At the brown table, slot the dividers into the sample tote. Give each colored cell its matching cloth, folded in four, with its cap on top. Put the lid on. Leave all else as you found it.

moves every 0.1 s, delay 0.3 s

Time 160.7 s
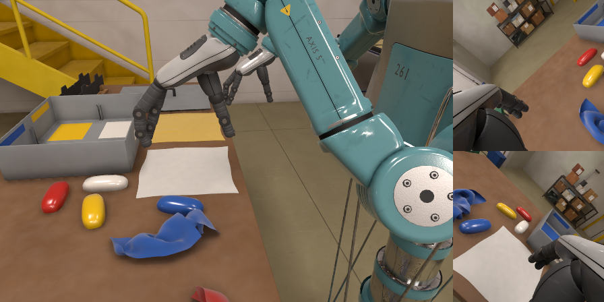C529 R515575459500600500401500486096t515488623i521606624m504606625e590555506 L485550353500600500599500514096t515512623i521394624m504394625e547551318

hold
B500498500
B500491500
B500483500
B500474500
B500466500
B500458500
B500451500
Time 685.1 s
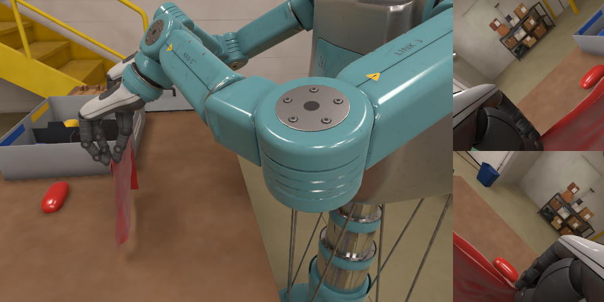C529 R440568423489599498402489481000t513538625i521552626m504551626e502549490 L448568370489599499599511509000t514464625i517450625m504450626e517534312

R494492499500500501500 L494492499500500501500
R495494499500500501500 L495494500e498494500
L497497500500500501500
hold
hold
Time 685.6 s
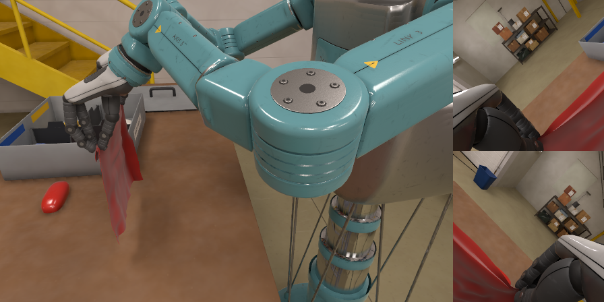C529 R436562423487599498403487481000t513538625i521552626m504551626e499546487 L443562369487599499599513509000t514464625i517450625m504450626e516530312

hold
hold
hold
hold
hold
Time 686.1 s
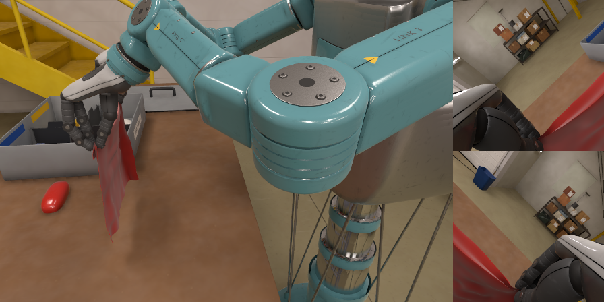C529 R436561423486599498403486481000t513538625i521552626m504551626e499546487 L443561369486599499599514509000t514464625i517450625m504450626e515529312

hold
hold
hold
hold
hold
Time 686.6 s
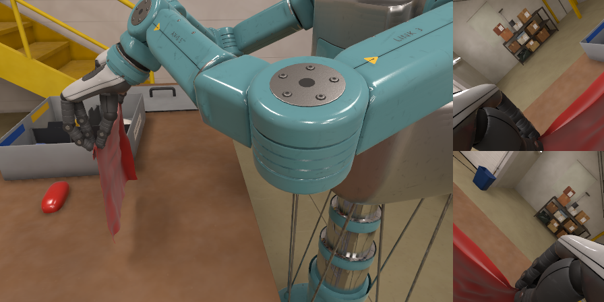C529 R436561423486599498403486481000t513538625i521552626m504551626e499546487 L443561369486599499599514509000t514464625i517450625m504450626e515529312

hold
hold
hold
hold
hold
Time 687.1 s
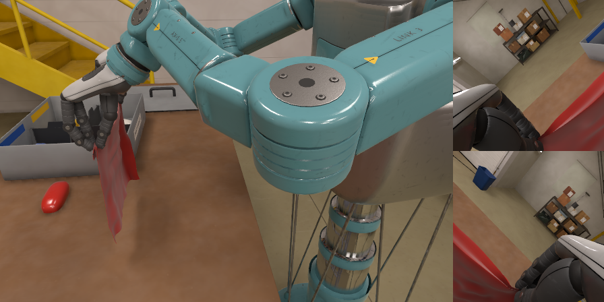C529 R436561423486599498403486481000t513538625i521552626m504551626e499546487 L443561369486599499599514509000t514464625i517450625m504450626e515529312

hold
hold
hold
hold
hold
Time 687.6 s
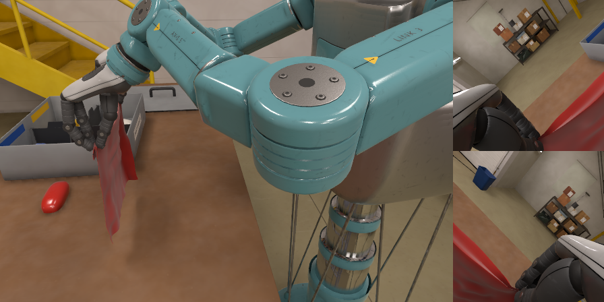C529 R436561423486599498403486481000t513538625i521552626m504551626e499546487 L443561369486599499599514509000t514464625i517450625m504450626e515529312

hold
hold
hold
hold
hold
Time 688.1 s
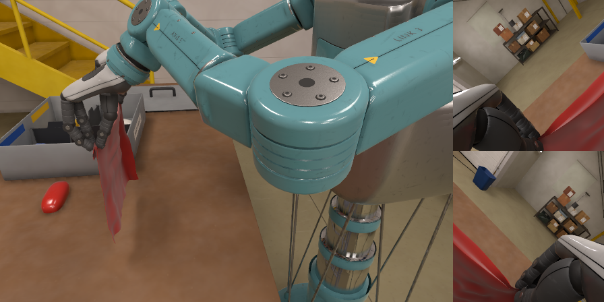C529 R436561423486599498403486481000t513538625i521552626m504551626e499546487 L443561369486599499599514509000t514464625i517450625m504450626e515529312

R499502501 L500501500
R499504501 L499504501
R498507501 L498507501
R497509501e502501504 L498509502
R497512502 L497511502
R496513502 L497514502
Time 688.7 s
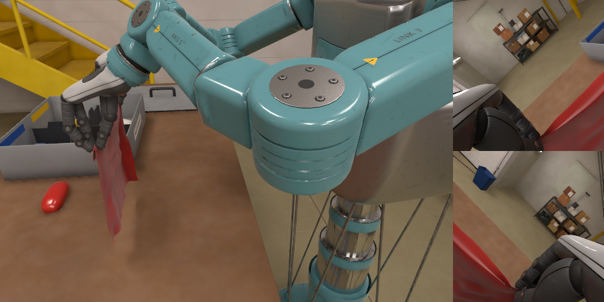C529 R435562423486599498403486481000t513538625i521552626m504551626e499546487 L442562369486599499599514509000t514464625i517450625m504450626e515530313

R497516502 L497516501
R498517501499499500500 L498517500
R502516497 L502516497
R506515493 L506514493
R509514489 L509513489
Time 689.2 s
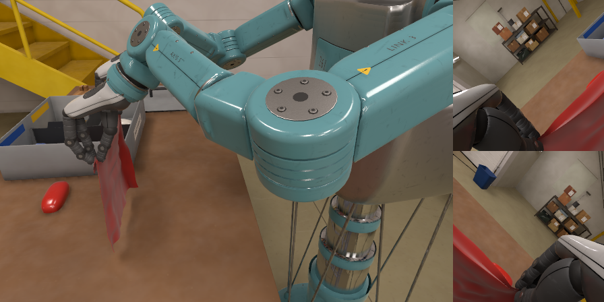C529 R434569424487599498403486481000t513538625i521552626m504551626e500548488 L441569370487599499599513509000t514464625i517450625m504450626e516533314

R510513488 L510513488
R511513489 L511514489
R511512490 L512513490
R512512491500500501500 L513512491500500501500
R514512491 L513511492e511503488
